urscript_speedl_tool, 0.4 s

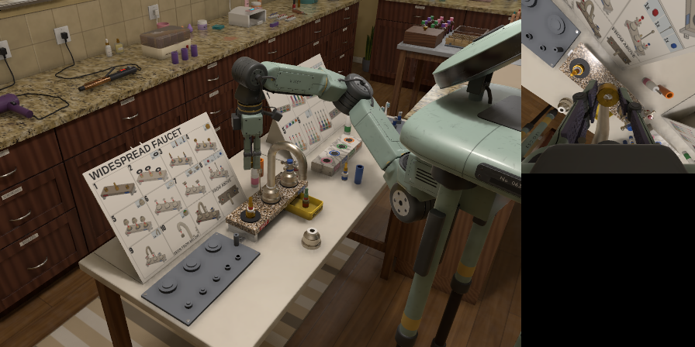R -27 618 1049, 0 100 1, -19 -1 98, 34. Base. Camera 1664, 0 54 84, 100 0 0

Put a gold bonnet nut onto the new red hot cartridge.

speedl(in_tool([0.037, -0.171, 0.086, 0.00, 0.00, -0.15]), a=5)
rq_move(203)
set_base([0.000, 0.000, 0.000])
